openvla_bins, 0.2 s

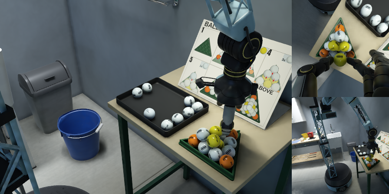R 249 76 961, 5 78 63, 27 -61 74, 37, tips 0 -32 175, 30 95 176, 0 29 178, -30 94 176. Camera 736, -3 -83 -56

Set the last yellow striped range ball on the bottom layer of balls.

130 131 125 128 129 128 37 128 128 128 128 128 128 128 128 128 128 128 128
